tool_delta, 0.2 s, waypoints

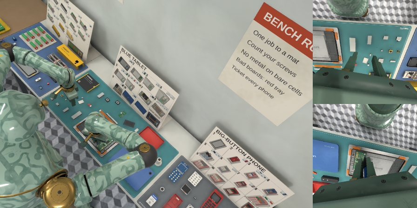R -116 1211 519, 0 100 0, -95 0 30, 11. L -278 1197 740, 0 100 0, -59 0 81, 43. Base. Camera 1282, 13 84 53, 99 -15 0

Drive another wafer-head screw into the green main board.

R500498503500500631489 L500500500 B500500500
